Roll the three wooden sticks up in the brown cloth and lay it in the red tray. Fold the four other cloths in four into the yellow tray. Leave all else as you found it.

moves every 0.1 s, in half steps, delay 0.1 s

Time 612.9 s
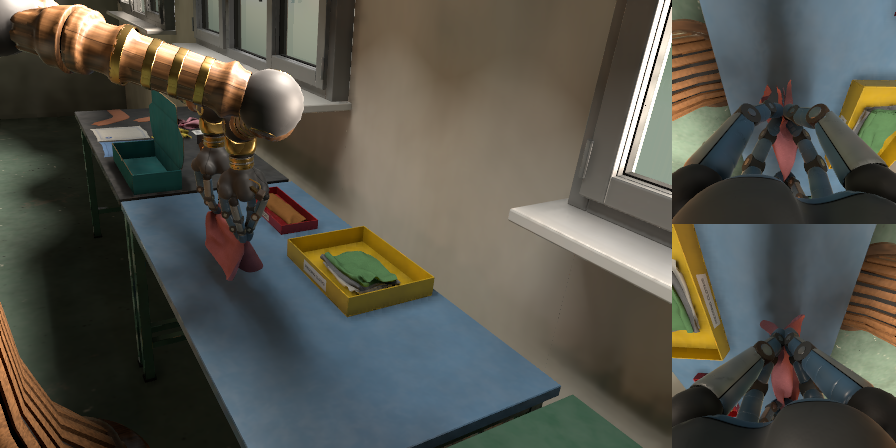C524 R453653577504600502403503525000t500492683i510501684m501512682r487498682e476549481 L429653618504600502526497597005t500511680i513499680m500486678r483500678e349565685

R523486499501504496500 L526484502501504496500
R516490499 L518490502
R510492500502502498500 L512492503502502498500
R504496499 L506494501
L500498498500500498500
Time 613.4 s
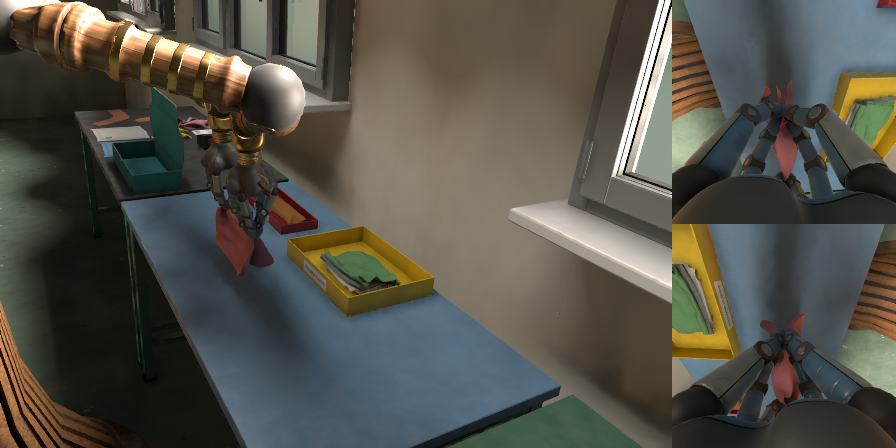C524 R458650577506600503404505528000t500492683i510501684m501512682r487498682e476547479 L435649619506600504528495596005t500511680i513499680m500486678r483500678e353562684

hold
hold
L498498500
R498498500
hold
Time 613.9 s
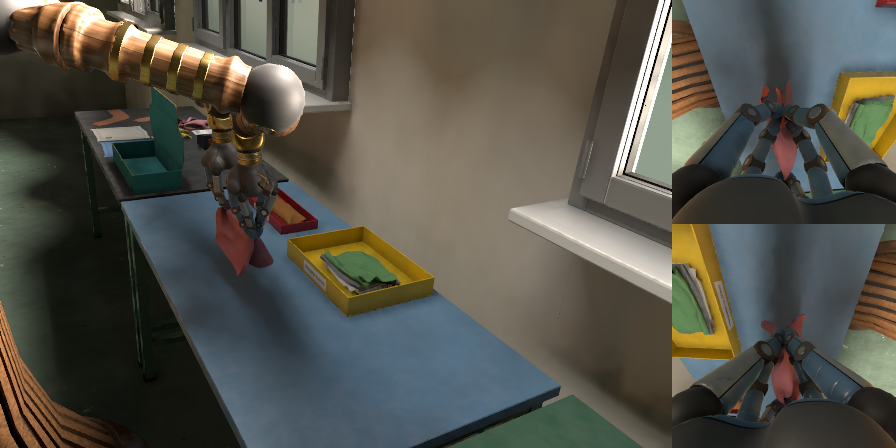C524 R458650577506600503404505528000t500492683i510501684m501512682r487498682e476547478 L435650619506600503528495596005t500511680i513499680m500486678r483500678e353562684

hold
hold
hold
hold
hold
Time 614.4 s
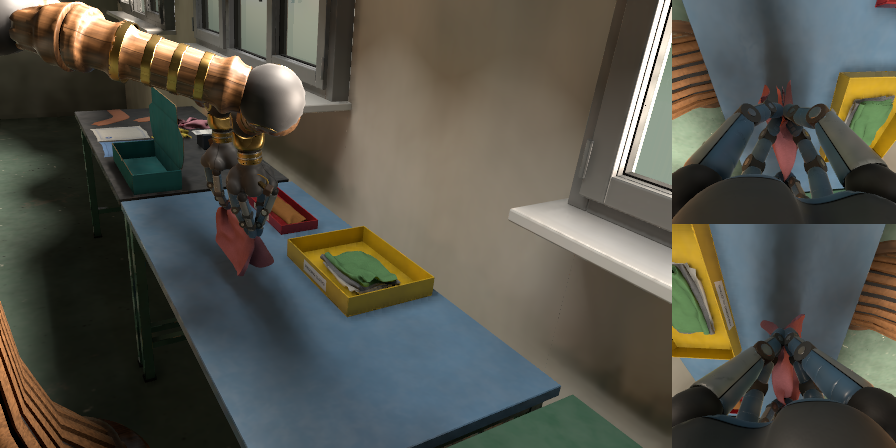C524 R458650577506600503404505528000t500492683i510501684m501512682r487498682e476547478 L435650619506600504528495596005t500511680i513499680m500486678r483500678e353562684

hold
hold
hold
hold
hold
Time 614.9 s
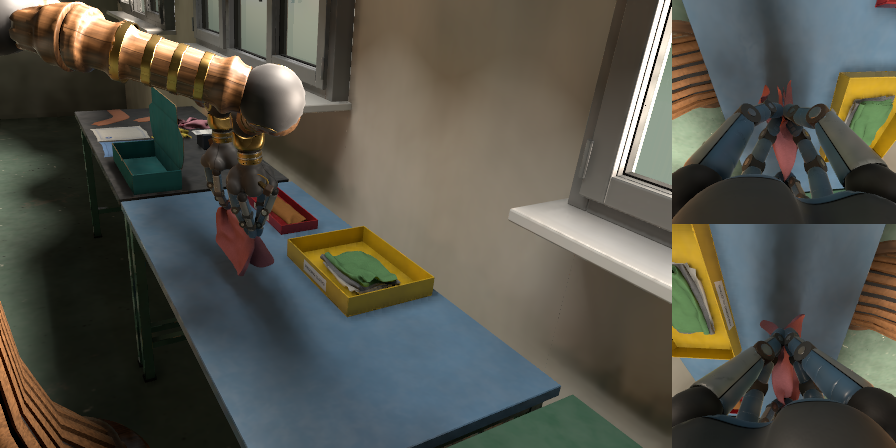C524 R458650577506600503404505528000t500492683i510501684m501512682r487498682e476547478 L435650619506600504528495596005t500511680i513499680m500486678r483500678e353562684

hold
hold
hold
hold
hold
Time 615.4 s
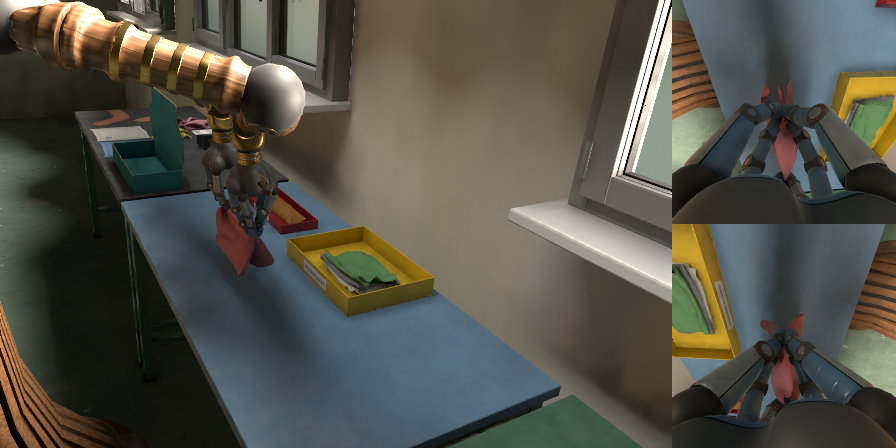C524 R458650577506600503404505528000t500492683i510501684m501512682r487498682e476547478 L435650619506600503528495596005t500511680i513499680m500486678r483500678e353562684

hold
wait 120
R512492503500500498500 L512492503500500498500
R527486506501500494500 L529486506503500497500
R543482507504500493500 L543482507503500495500
R553478509506500493500 L553478509504500493500
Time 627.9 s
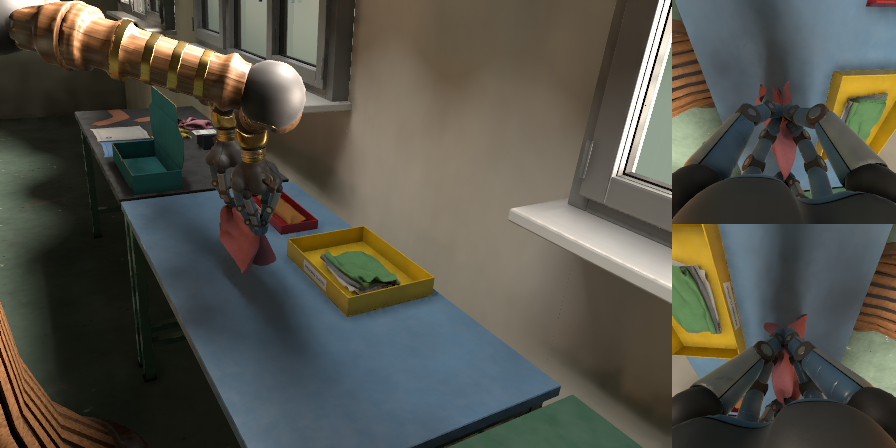C524 R462648578509600504404507528000t500492683i510501684m501512682r487498682e477545479 L440648620508600505528493596005t500511680i513499680m500486678r483500678e355561684

R559476511506500491500e504480501 L557476512506500491500
R559478513504500491500e505478505 L557478512506500491500
R557480512504500491500 L556480514504500489500
R557482512506500491500 L557484512504500489500
R557488512506500491500 L557488512504500491500e532488484
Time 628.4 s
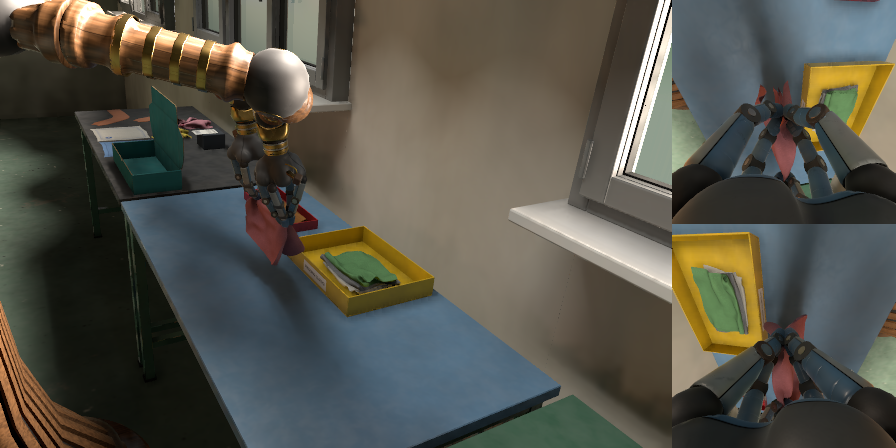C524 R480643582516598508405513528000t500492683i510501684m501512682r486498682e478540478 L457642624516598509527487595005t500511680i513499680m500486678r483500678e363558681

R557492512504500491500 L557490512504500491500
R559494513504500491500 L559494513506500489500
R559496513506500491500 L559498513506500489500
R559498513506500489500e500502508 L557498512504500489500
R559498513506500489500e501500515 L559496513504500489500
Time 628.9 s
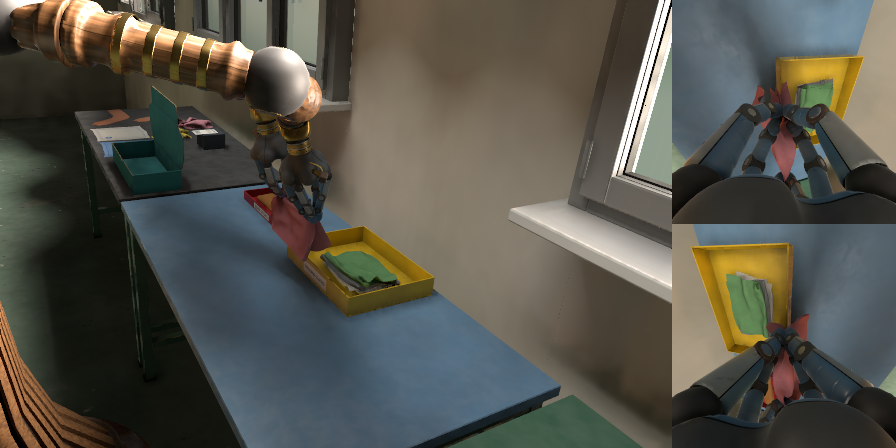C524 R497641586524596513406519529000t500492683i510501684m501512682r486498682e478540478 L474641628524596513526480595005t500511680i513499680m500486678r483500678e371556677

R559498513506500489500 L559496513506500489500
R559498513506500489500 L559498513506500489500
R557498512506500489500 L559500511504500489500e532498474
R559498513506500489500 L559498513504500489500
R559498513506500489500 L558498515506500489500
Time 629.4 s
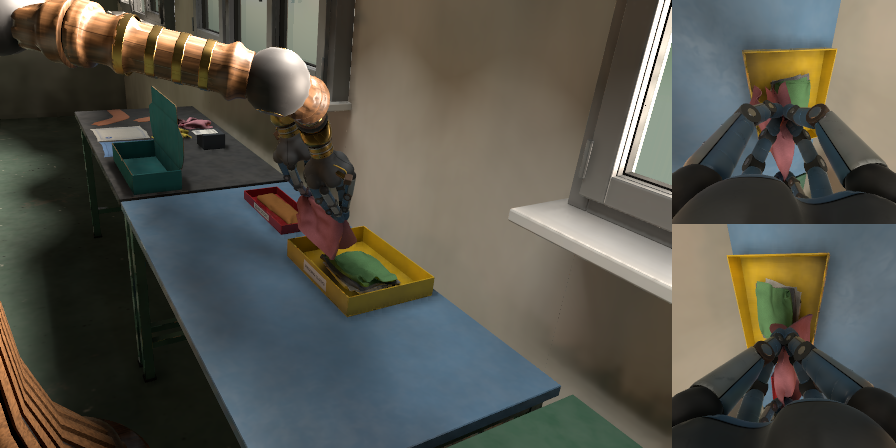C524 R515641590532593518408526530000t500492683i510501684m501512682r486498682e478540480 L492641632532593518524474594005t500511680i513499680m500486678r483500678e379555671

R558498515506500489500 L556500514506500489500
R558498515504500489500e499506524 L556500514504500489500
R556500516504500489500e500506531 L556498516504500489500
R555500518506500491500e498512528 L557500518504500489500
R557502518506500491500 L559502519506500489500
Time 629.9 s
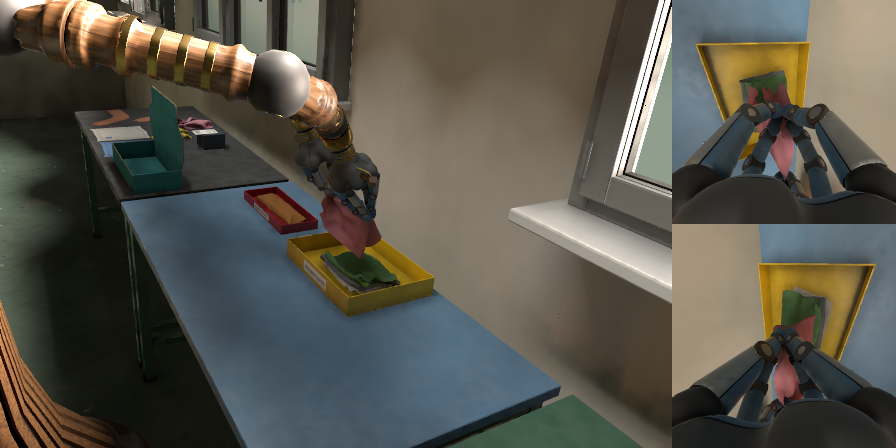C524 R532642595540589522411533531000t500492683i510501684m501512682r486498682e477542484 L509641637540589522521468592005t500511680i513499680m500486678r483500678e387555664

R561504521506500489500 L561506519506502489500
R561510521506500489500 L561510521504500489500e537504453
R559514521504500491500 L559514523504500489500
R555518522504500491500 L555516520506500489500
R547522518506500489500 L545522518506500489500
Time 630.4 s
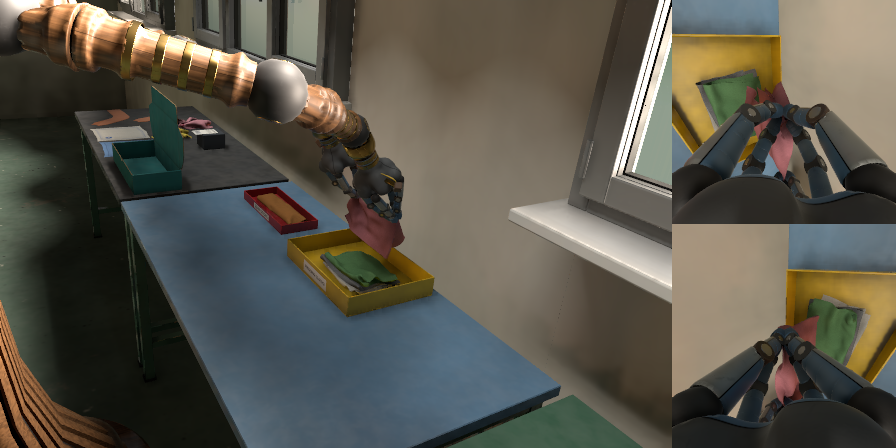C524 R551645601547585526414538533000t500492683i510501684m501512682r486498682e476546493 L528644643547584526519462590005t500511680i513499680m500486678r483500678e395556653

R538520514506500489500 L535522516504500491500
R517512508 L519514508
L502502502501500496500
L494496501
R494498501
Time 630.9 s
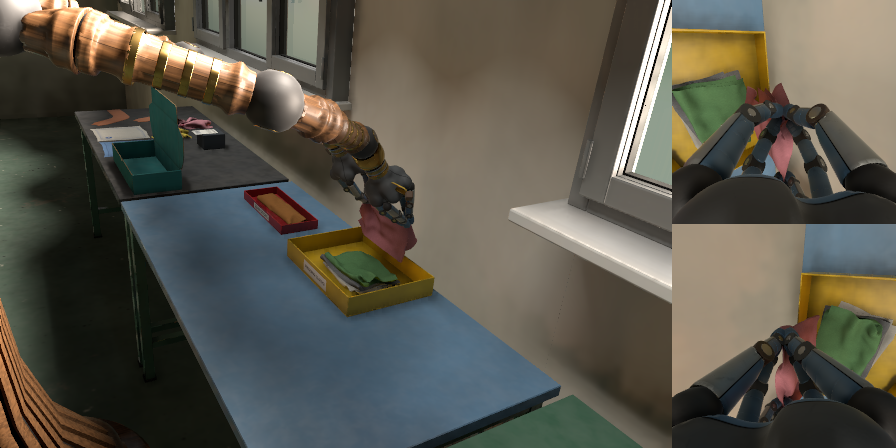C524 R558649604551581528416541534000t500492683i510501684m501512682r486498682e474551499 L535648645551581528517459590005t500510680i513499680m500486678r483500678e400559644

hold
hold
R498498502 L496500501
R495498503 L493500503
hold
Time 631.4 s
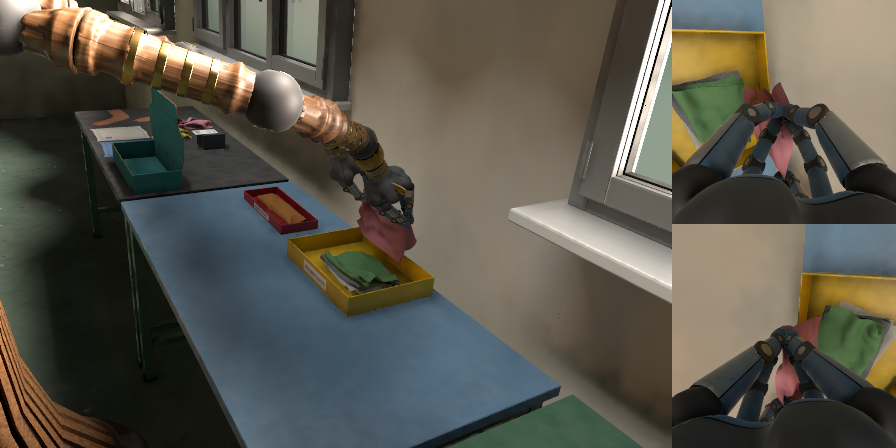C524 R558649604551581528416542534000t500492683i510501684m501512682r486498682e474552499 L535648646552581528517459589005t500510680i513499680m500486678r483500678e400559645

hold
hold
L496496499
hold
R500504500500500498500 L500504500500500498500
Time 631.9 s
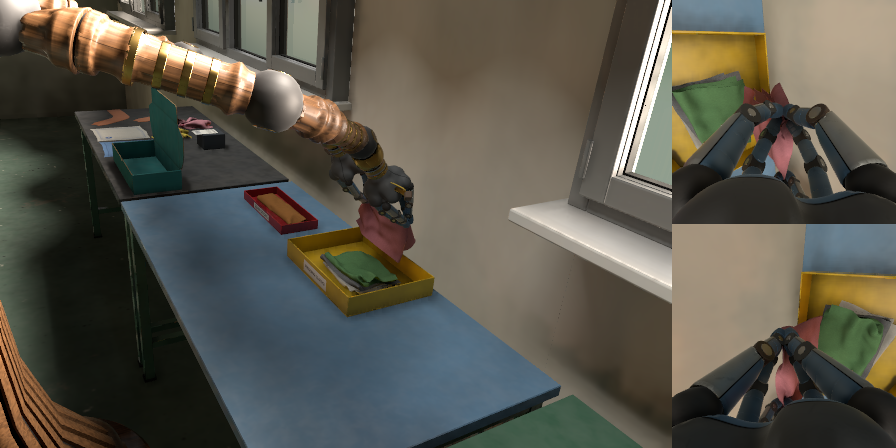C524 R558649604551581528416542534000t500492683i510501684m501512682r486498682e474552499 L535648646552581528517459590005t500510680i513499680m500486678r483500678e399559645

R505520503501500496500e490516529 L505522505503500497500
R509532508503500497500e486524538 L509532508503500497500
R507530506503500497500 L507530506503500497500
R502522500501500496500 L500522502501500496500
R494516499 L493516496
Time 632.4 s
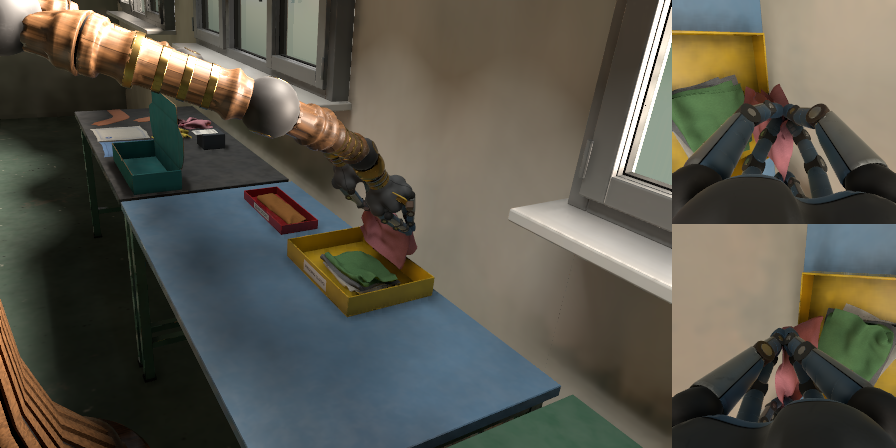C524 R560656606553579530417543535000t500492683i510501684m501512682r486498682e472555503 L537655647553579529516457589005t500510680i513499680m500486678r483500678e401562639

R487516495 L487516495500500498500
R483520492 L483520492
R482524490 L481524492
R479524491 L479524491
R480524490500502502500 L478522489500500502500
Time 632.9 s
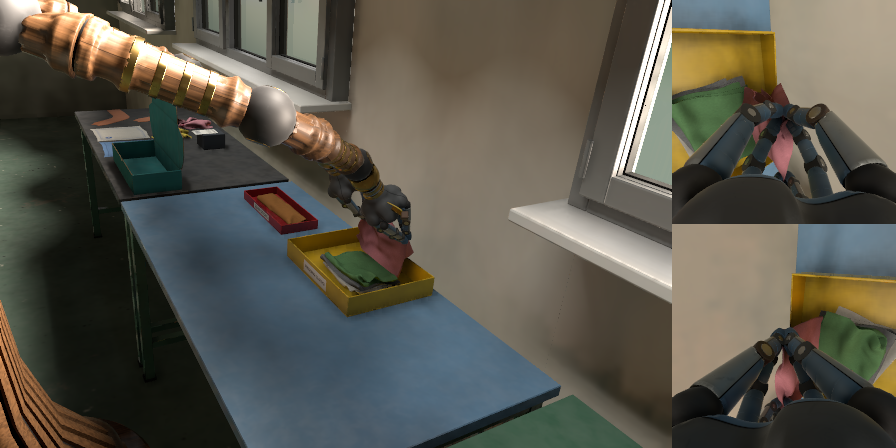C524 R557662604554579530417544534000t500492683i510501684m501512682r486498682e471559502 L535662646554579529515457589005t500510680i513499680m500486678r483500678e400566639

R478522489 L476522489
R476518489498500502500 L473520490498500502500
R472518486497500503500 L472518488497500503500e498506498
R472518486 L472518488499500504500
R474518488499500504500 L474518486499500504500
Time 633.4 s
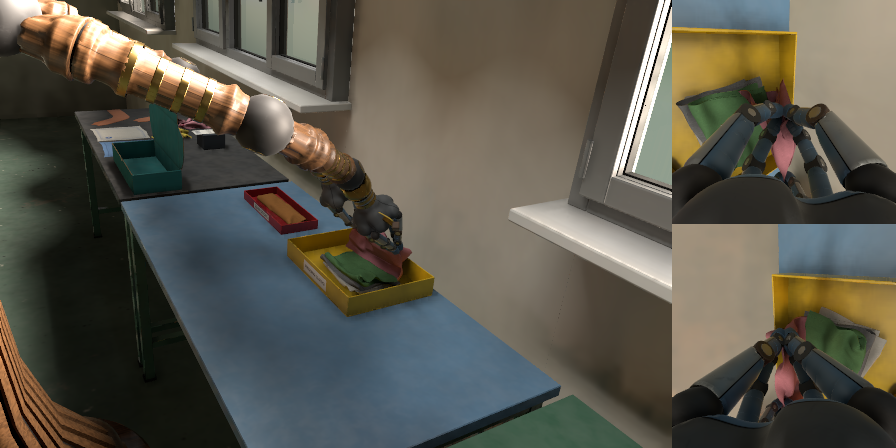C524 R552669601552581528416542535000t500492683i510501684m501512682r486498682e470563499 L529668642552580528516458589005t500510680i513499680m500486678r483500678e397569641

R474518488497500503500e495506505 L474518488497500503500
R474518486497500503500e497504505 L474518488497500505500
R474518486497500505500 L472520488497500505500
R476520487497500505500 L474518488497500505500
R476520489497500505500 L476518489497500505500
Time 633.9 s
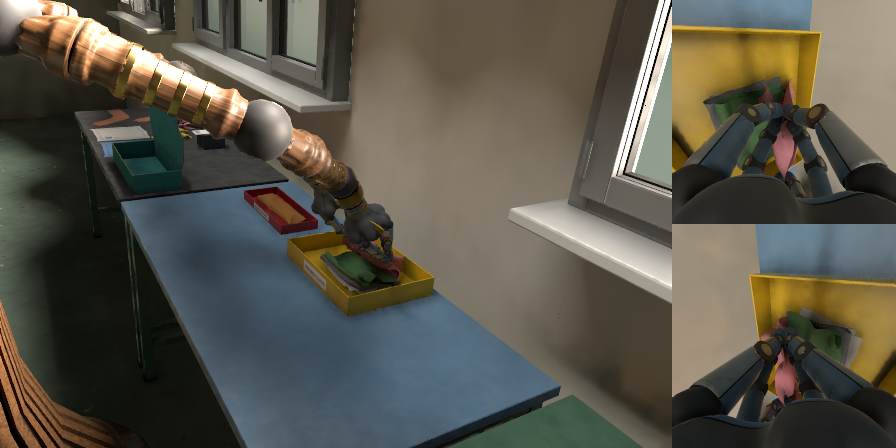C524 R545675597549583526415540534000t500492683i510501684m501512682r486498682e470564496 L522674639549583527518461590004t500510680i513499680m499486678r483500678e395572643

R474518488497500505500 L476518487497500505500
R474518488497500505500 L474520488497500505500
R474518488497500505500 L474518488497500505500
R474518488497500505500 L472518488497500505500
R474516486497500505500 L472516488497500505500
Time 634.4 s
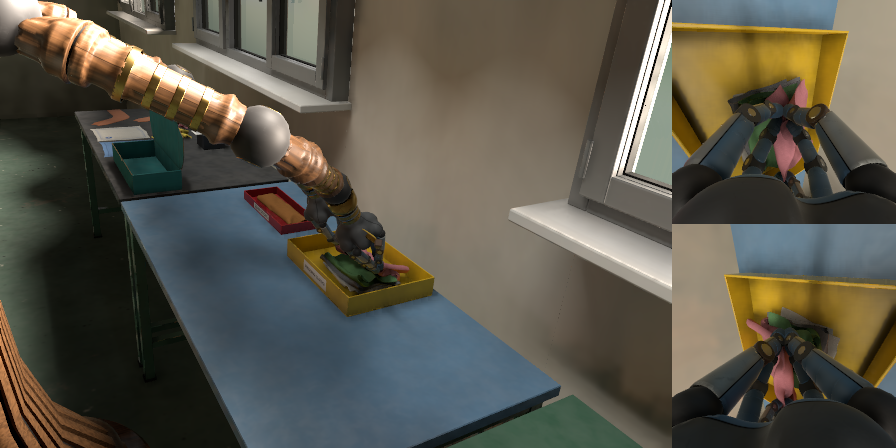C524 R539681594545586524413536533000t500492683i510501684m501512682r486498682e469567494 L516680635545586524520464591004t500510680i513499680m499486678r483500678e393574643

R474514486497500505500 L474514488497500505500
R476512489497500505500 L476512489497500505500
R479510491 L480510490
R485506493499500504500 L485508493499500504500
R489504496 L489504496
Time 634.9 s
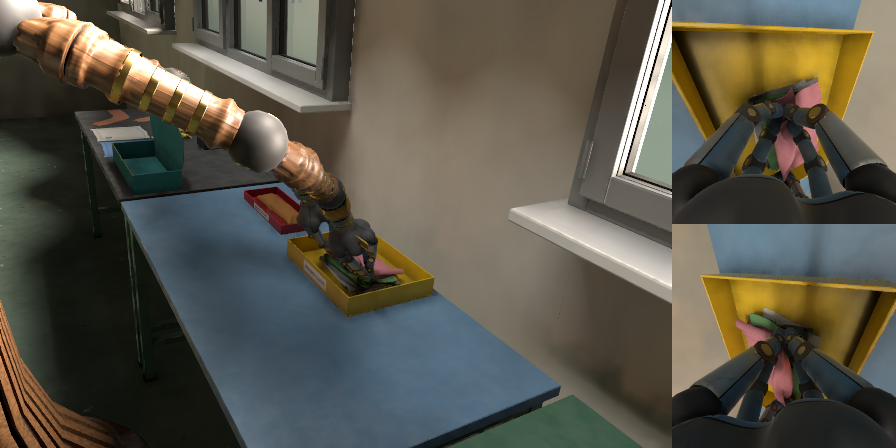C524 R533685591541589522411533532000t500492683i510501684m501512682r486498682e469569492 L510685632541589522521467592004t500510680i513499680m499486678r483500678e390577644

L492500498
R496498499
hold
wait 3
R497496497 L498496500
hold
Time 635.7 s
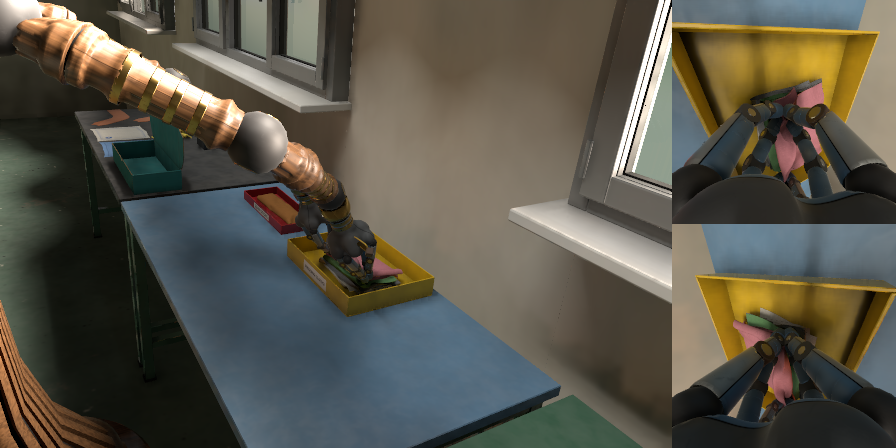C524 R532685590540589522411532532000t500492683i510501684m501512682r486498682e468569492 L509685632540589522521468592004t500510680i513499680m499486678r483500678e390577644

L496496499
L496496499
hold
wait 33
R505488505500500498500 L505490505500500498500
R516478510501500496500 L516480510501500496500
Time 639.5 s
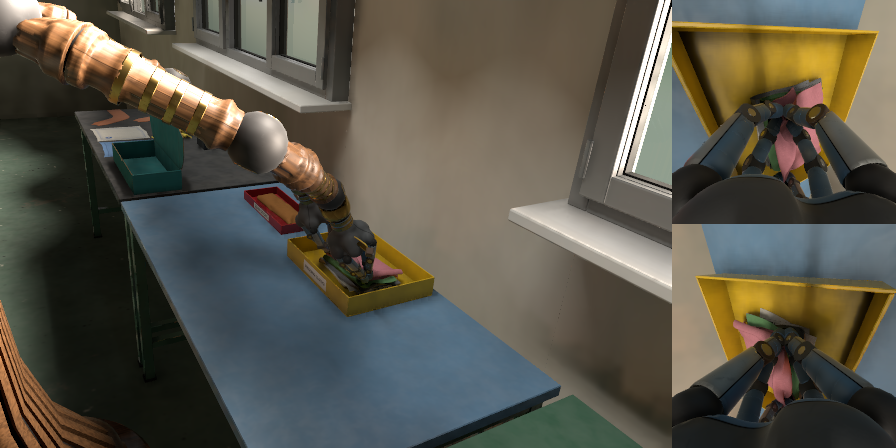C524 R532685590540589522411532532000t500492683i510501684m501512682r486498682e469569491 L509685632540589522521468592004t500510680i513499680m499486678r483500678e390577644

R523470515501500494500e505484524 L524468513501500494500e519482490
R529464518503500495500 L529462516503502495500
R533458519503500495500 L533458519503502495500
R533458519503500495500 L531460519504500493500
R533456519504500493500 L531456519504500493500
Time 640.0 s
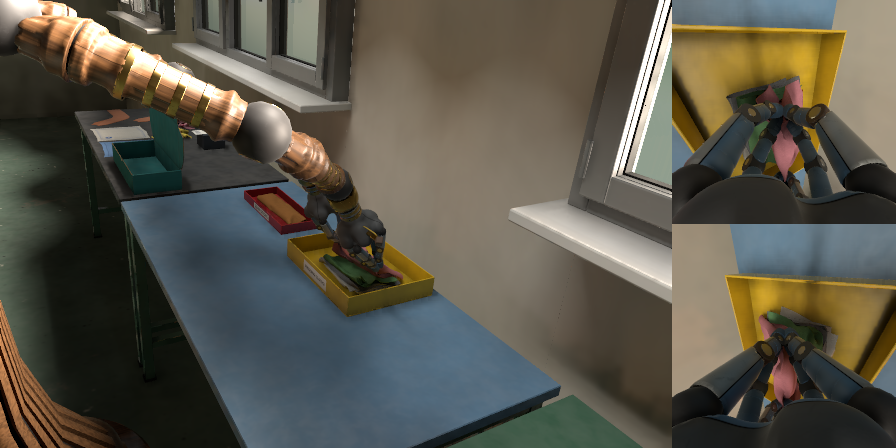C524 R540677594544587524412535533000t500492683i510501684m501512682r486498682e470565494 L517677636544587523521465591004t500510680i513499680m499486678r483500678e393572644

R531456519504500493500 L531456519503500495500
R527456518503500495500 L529456518503500495500
R523454515503500495500 L524454513503500495500
R516448510 L516448510
R511444506e508470510 L511444506500500498500e512472503
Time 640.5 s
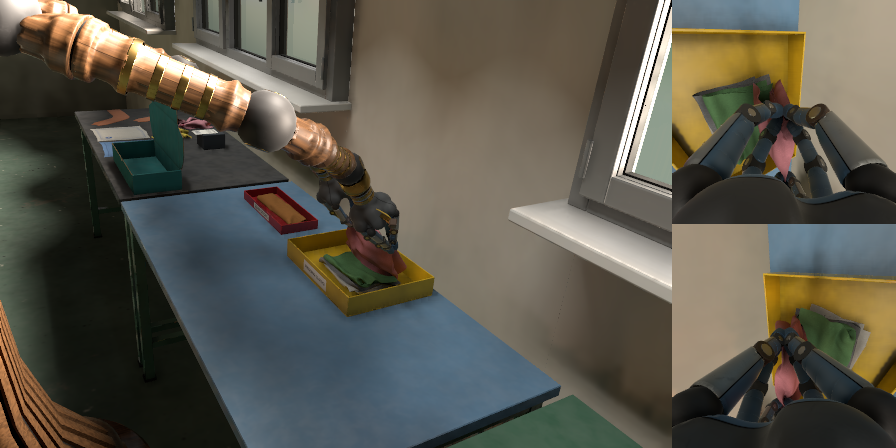C524 R549665600548583526414539534000t500492683i510501684m501512682r486498682e472560497 L526665641548584526519461590004t500510680i513499680m499486678r483500678e396567644

R507442506 L507440506e513468505
R505438505 L505438505
R503442503498500502500 L502442502
R499448504 L499448504498500502500
R492452500497500505500 L492456500497500505500
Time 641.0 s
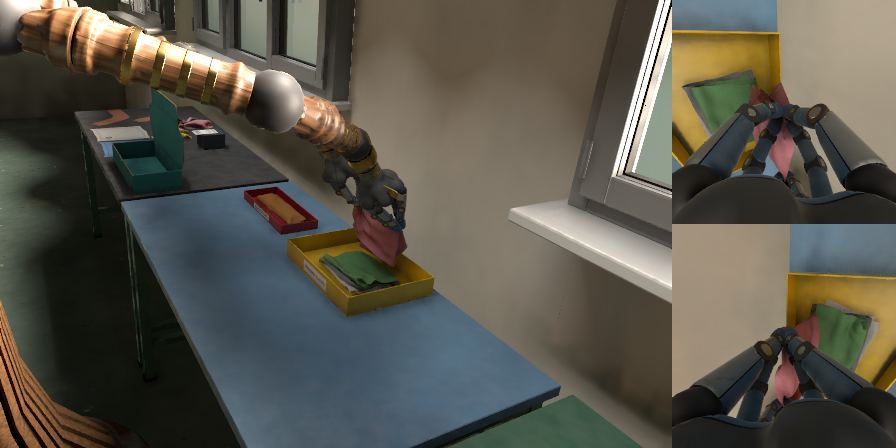C524 R552650601548583526414539534000t500492683i510501684m501512682r486498682e475550495 L529649643549583527518460590004t500510680i513499680m499486678r483500678e397559649

R482456496496500507500 L484460497496500507500
R473458492496500507500e506472499 L471464492496500509500
R462460488496500509500 L459466489496500509500
R450462485494498509500 L450468487494500509500
R442464484494500509500 L444472486494500509500e486484528
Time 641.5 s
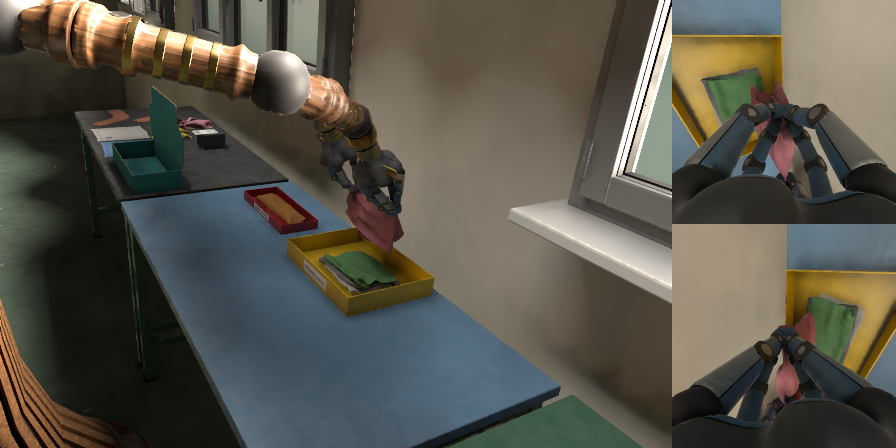C524 R547638599543587524412535533000t500492683i510501684m501512682r486498682e477542491 L524639641543587524521465591004t500510680i513499680m499486678r483500678e395553655

R440468483494500509500 L440474483496500509500
R438474483496500509500 L438474483496500509500
R440482483496500511500e502484490 L440474483494500509500
R442486484496500511500e502484492 L442474484494500511500
R446492484499500512500 L446476484494500511500
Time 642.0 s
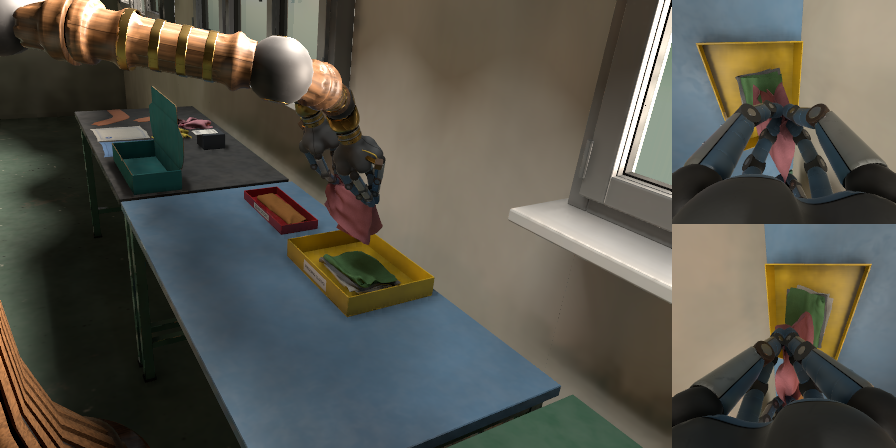C524 R531631594536591520409529531000t500492683i510501684m501512682r486498682e478535484 L508631636537591520523471593004t500510680i513498680m499486678r483500678e387550665

R450498483503498513500 L450474485494500509500
R452498484507498514500 L452474484494500507500
R452498484509498516500 L453474482494500507500
R450500483511498517500 L451472481492500507500e486488516
R450500485511498515500 L453472482492500507500
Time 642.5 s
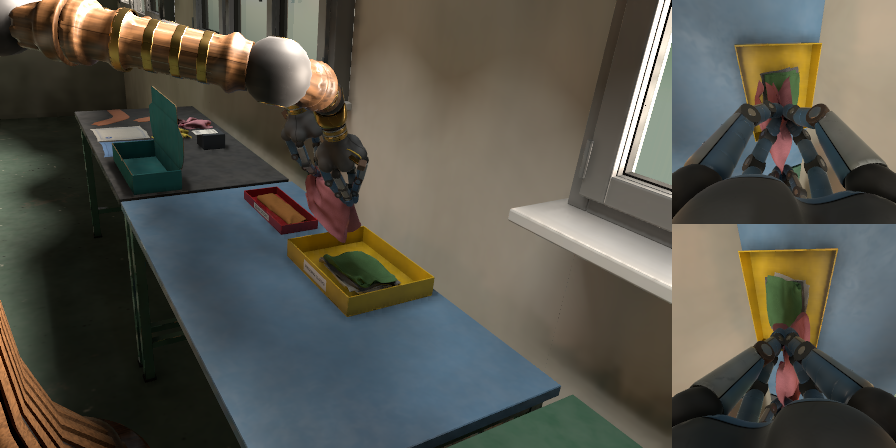C524 R517630590525594524406517531000t500492683i510501684m501512682r486498682e478536474 L494625632531594515525477594004t500510680i513498680m499486678r483500678e381547672

R450500485509498514500e493516466 L452474484492500509500
R450502485509498516500e493516468 L453476482492500509500
R452502484511498517500e491522467 L453476482494500507500
R452502484511498515500 L451476479494500507500
R450500483511496515500 L451474479492500507500
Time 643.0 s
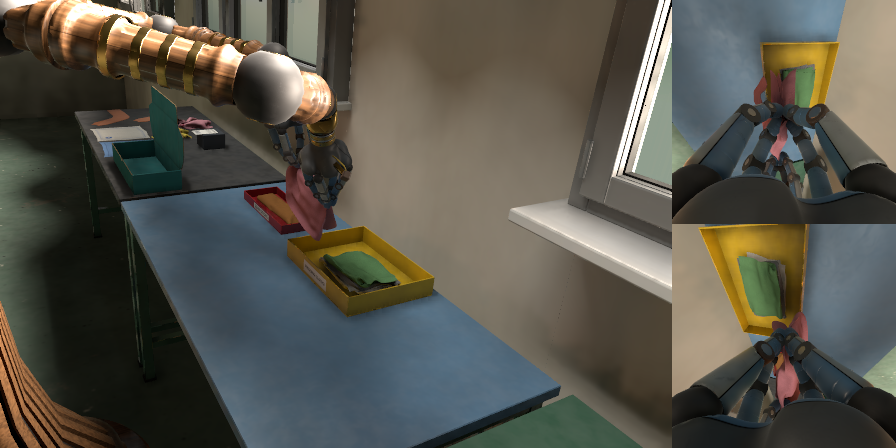C524 R503630586511594534405500530000t500492683i510501684m501512682r486498682e476540462 L481618626525596509526485595004t500510680i513498680m499486678r483500678e375545677

R448502485509496516500 L454474478492500507500
R448504485509498516500 L454476478492500507500
R450506485511498515500 L453478480492500507500e490494508
R456506486510498512500 L457480481494500507500e492494507
R460504487508498512500 L463482482495502505500e495494505
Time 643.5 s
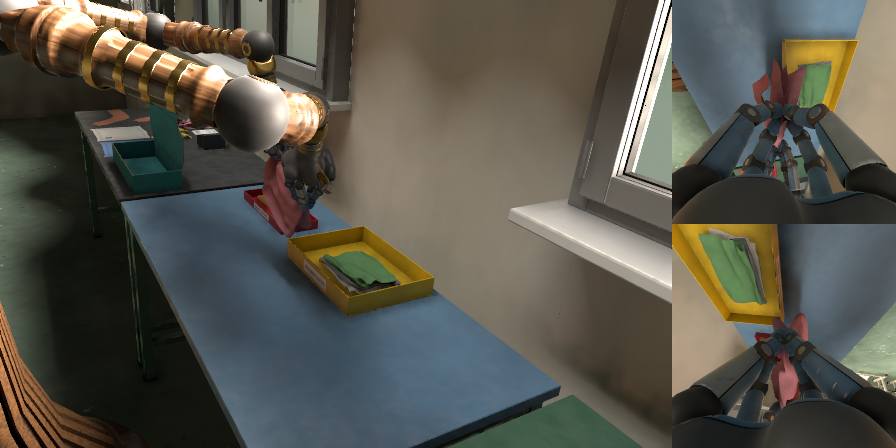C524 R489631582497590543405484527000t500492683i510501684m501512682r486498682e471548451 L468611620520598502527492596004t500510680i513498680m499486678r483500678e370544681

R469504491506498509500 L472486488495500505500e498500502
R478502495503498507500 L481490494e500500500
R488500497501500504500 L489496496
hold
hold
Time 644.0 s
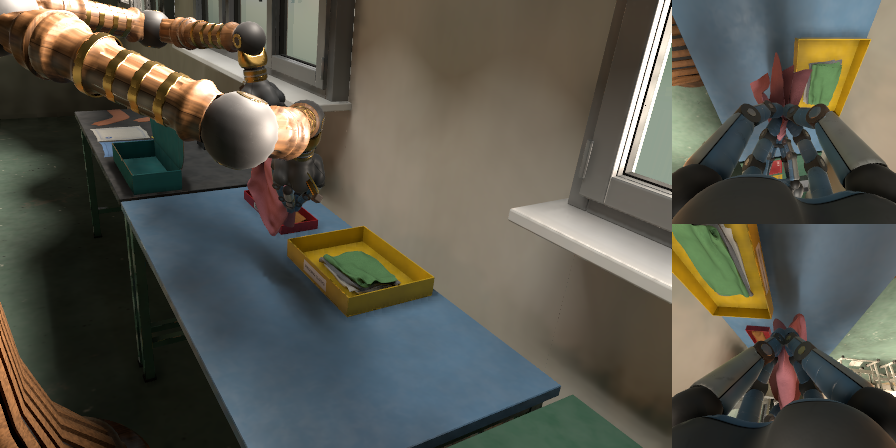C524 R482632580490588547406476525000t500492683i510501684m501512682r486498682e468552446 L462608617517598500527496596004t500510680i513498680m499486678r483500678e368543683

hold
hold
hold
hold
hold
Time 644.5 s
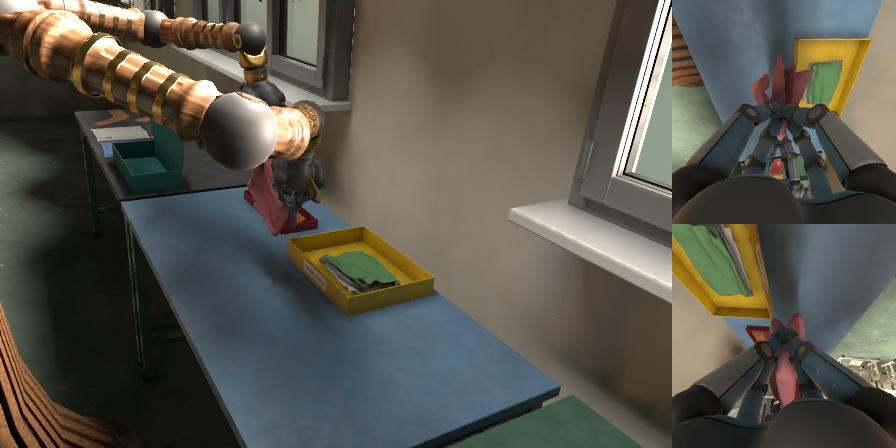C524 R482632580490588547406476525000t500492683i510501684m501512682r486498682e468552446 L462608617517599500527496596004t500510680i513498680m499486678r483500678e368543683

hold
hold
hold
hold
hold
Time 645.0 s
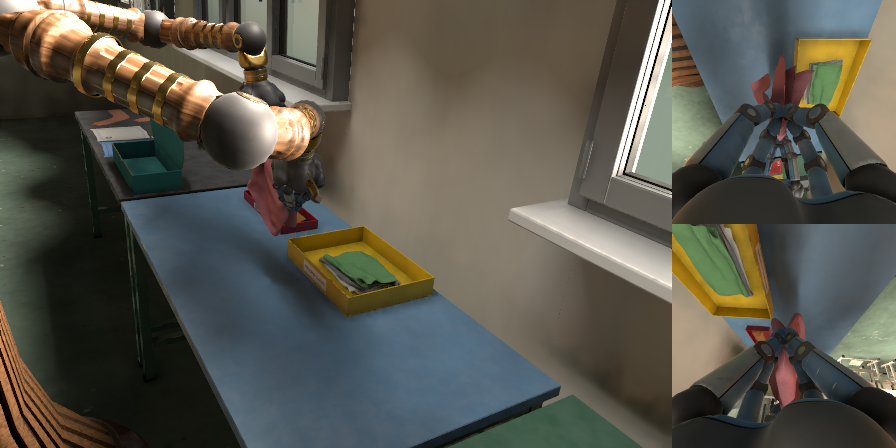C524 R482632580490588547406476525000t500492683i510501684m501512682r486498682e468552446 L462608617517599500527496596004t500510680i513498680m499486678r483500678e368543683

hold
hold
hold
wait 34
R497496497t500512494i482499492m499485491r516502491
R497494493500500498500t500497499i499499497m499500495r500502496 L496496499
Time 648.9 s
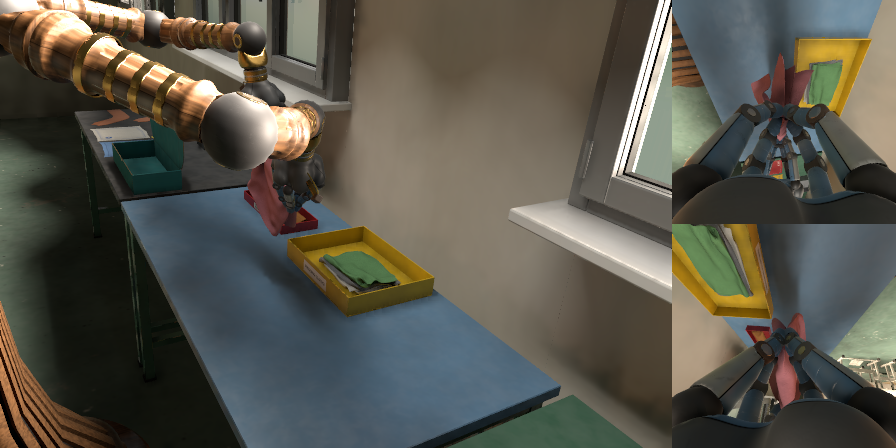C524 R482632580490588547406476525000t500492683i510501684m501512682r486498682e468552446 L462608617517599500527496596004t500510680i513498680m499486678r483500678e368543683

R500490492t500477499i519499499m499519498r482501499 L496496501500498502500
R497490493t500469498i528499495m499521497r477501499 L496496501
R497490493500502498500t500476498i526499499m500526500r475501499e501492496
R499492494t500486498i517499498m500516500r486500499e501492496 L498496502
R499492494t500496498 L496496501500498500500
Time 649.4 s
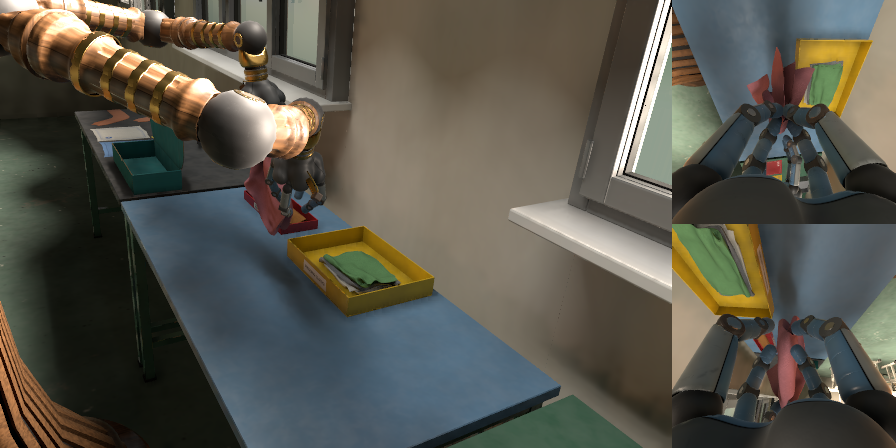C524 R482631578491588548406477526047t500465681i532500680m500532678r467500680e468551443 L462608617516599499526496596004t500510680i513498680m499486678r483500678e369542682

R497490493502500498500m500502500 L496496501
R497490493i502500499 L498496502502498500500
R500490492
R500490492 L496496501
R497492493500502498500 L496496501500498500500
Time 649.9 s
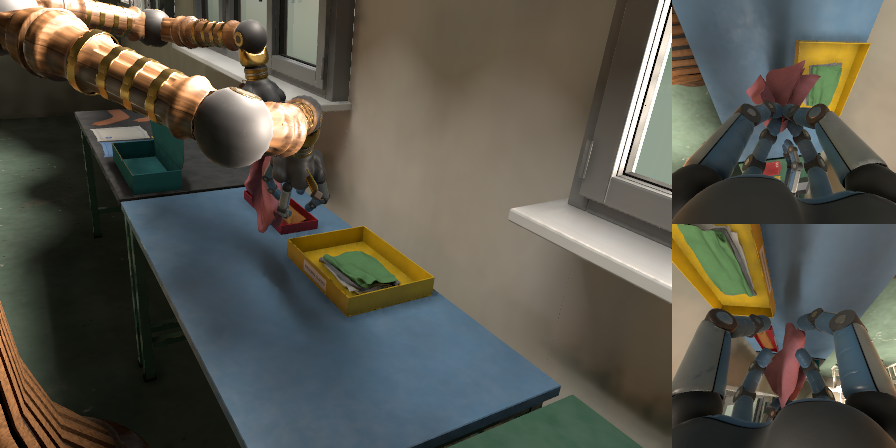C524 R483628576492587549406477526059t500461679i540500679m500540679r460500679e467550441 L462607617516599501525495597004t500510680i513498680m499486678r483500678e369542682

R493494492501502496500 L497496503500492500500
R490498490501502494500 L499496504498486500500
R484500486502504492500 L499496504496478501500
R481498486502504490500 L499496506498474502500
R480498488502504490500 L501496506498472502500
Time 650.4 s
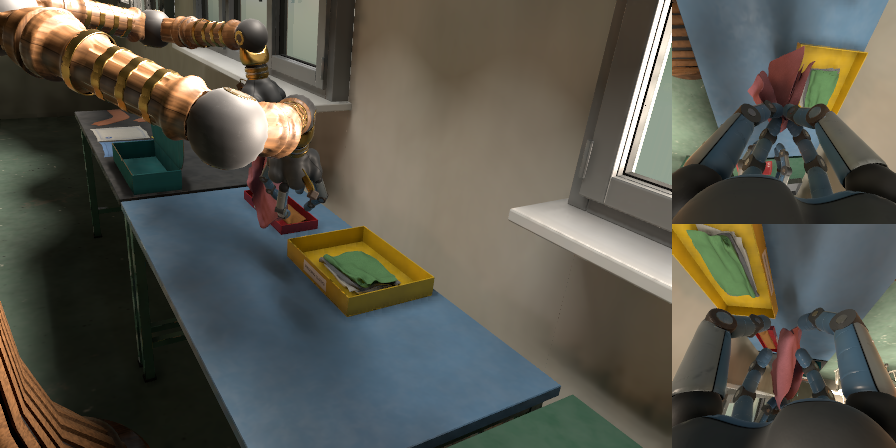C524 R482628573497587550406481528059t500461679i540500679m500540679r460500679e465550436 L462606618515599501514497599004t500510680i513498680m499486678r483500678e369542682

R478500487502506490500e493500486 L501496506498472502500
R478500489503506488500e492502488 L500496508498472502500
R477498491503504488500e490510490 L500496508496472501500
R475500491500504490500 L500496508496472501500
R475498493502506490500 L500496508498472502500
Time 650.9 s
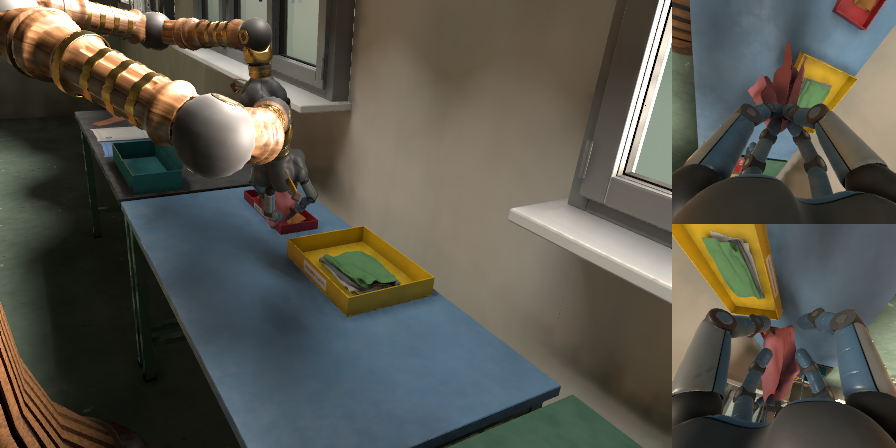C524 R477628570508585552406490532059t500461679i540500679m500540679r460500679e462551431 L463606620513599502487500599004t500510680i513498680m499486678r483500678e370544681

R473500494502504490500 L501498506498472502500
R473500492502504490500 L499498506498472502500
R475500495503506488500 L499498506498474500500e505502497
R472500496501506486500 L501498506498472500500
R469500500501504486500 L498498508498472502500
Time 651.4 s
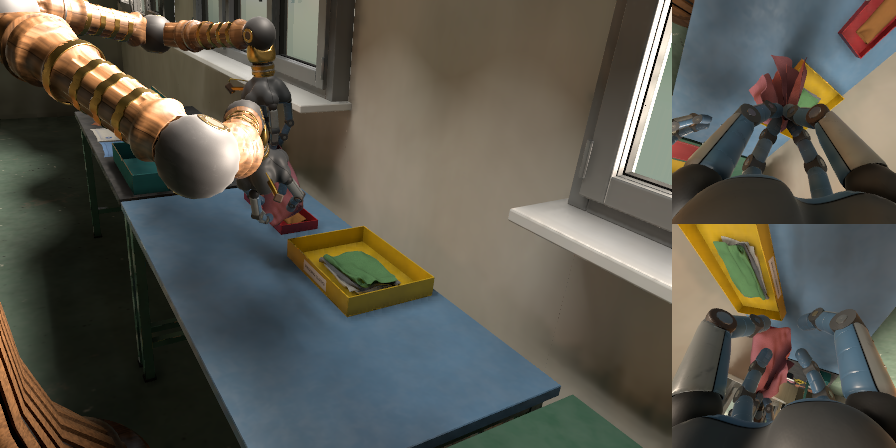C524 R471628568519583553407499536059t500461679i540500679m500540679r460500679e457558427 L463606622511599502461502592004t500510680i513498680m499486678r483500678e371545680

R469502504501504486500 L499498506498472502500
R468502507501504486500 L501498506498472500500
R466504513501504486500 L500498508498472500500
R466504517501506486500 L498500508498472502500e505504495
R461506520501506486500 L499500506498472502500e507498495
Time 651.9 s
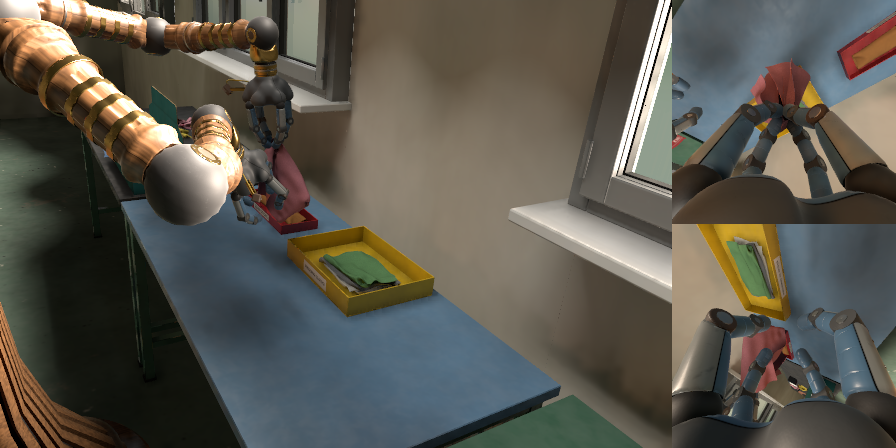C524 R464628569533578553409511540059t500461679i540500679m500540679r460500679e453568428 L464605624510599503437504577004t500510680i513498680m499486678r483500678e371548680

R460506522501506486500 L499498506498472500500
R458506524503504486500 L499498506498472500500
R458508526503504484500 L498498508498472502500
R457508528501506484500 L499498506498474502500
R459506528501506488500 L499498506500476500500
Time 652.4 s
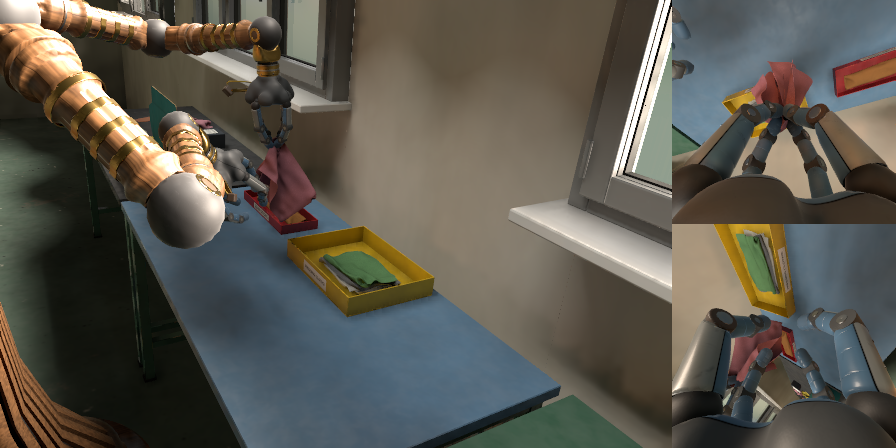C524 R454630575545572553413522545059t500461679i540500679m500540679r460500679e450582438 L464606625508600503418504557004t500510680i513498680m499486678r483500678e372549679

R464506525500504490500 L499498506500478500500
R473504519502502490500 L499498504498484500500
R481502512502502492500 L500498502500490500500
R489502506 L498498500500494500500
hold
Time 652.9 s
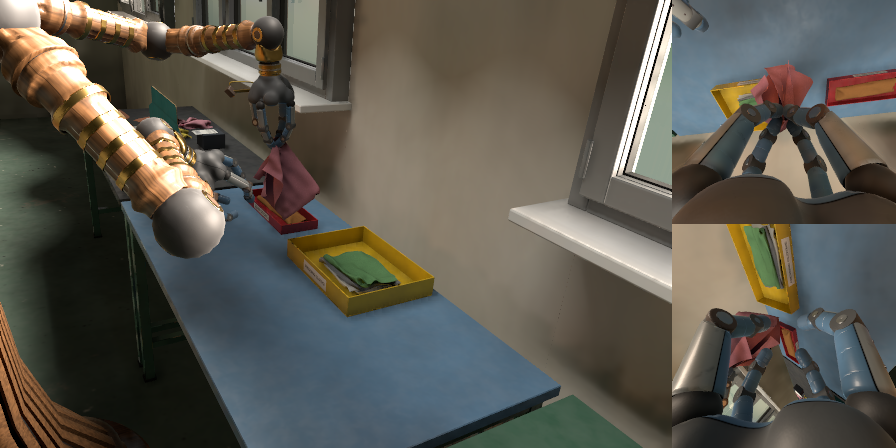C524 R446632581554567551417530548059t500461679i540500679m500540679r460500679e448591449 L465606627506600504409504541004t500510680i513498680m499486678r483499678e372550678

hold
hold
hold
hold
R498500500
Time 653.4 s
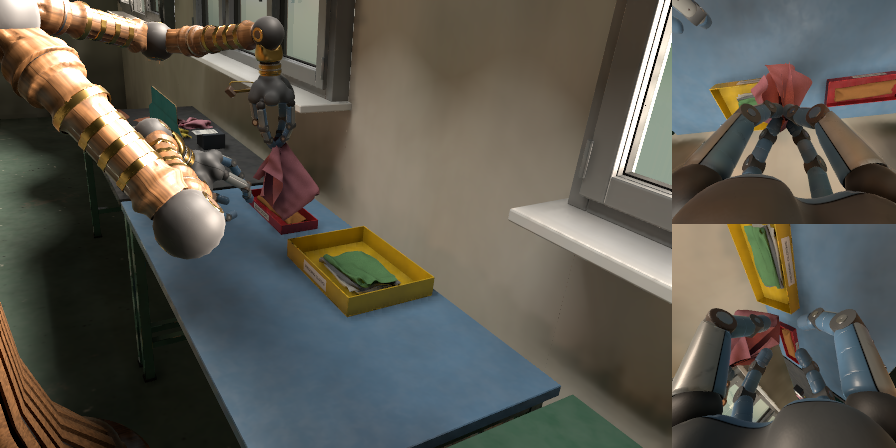C524 R446632581554567551418530548059t500461679i540500679m500540679r460500679e448592450 L465606627506600503409505540004t500510680i513498680m499486678r483499678e372550678

hold
hold
hold
hold
hold
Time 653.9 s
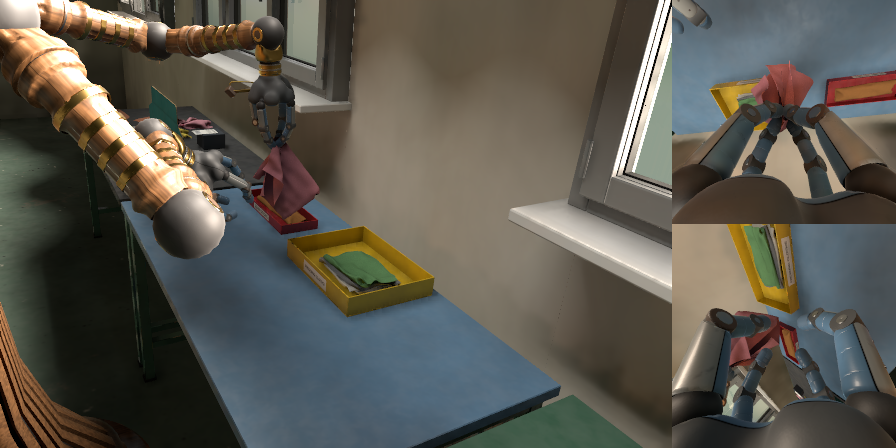C524 R446632581554567551418530548059t500461679i540500679m500540679r460500679e448592450 L465606627506600503409505540004t500510680i513498680m499486678r483499678e372550678

hold
hold
hold
hold
hold
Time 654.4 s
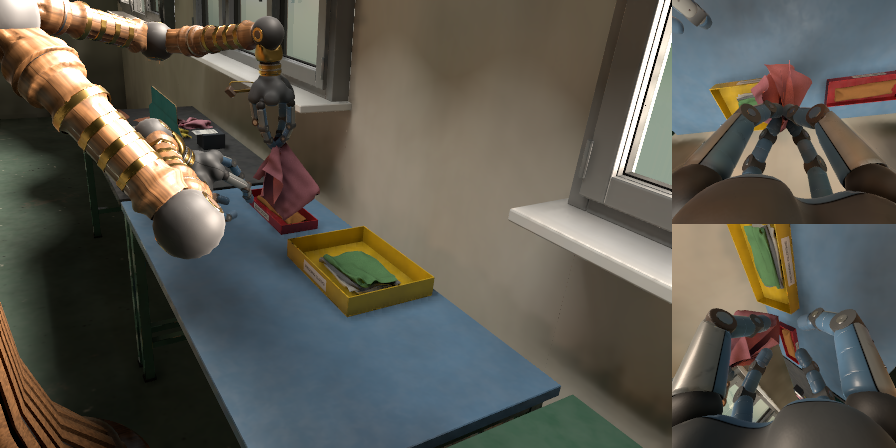C524 R446632581554567551418530548059t500461679i540500679m500540679r460500679e448592450 L465606627506600503409505540004t500510680i513498680m499486678r483499678e372550678

hold
hold
hold
hold
hold
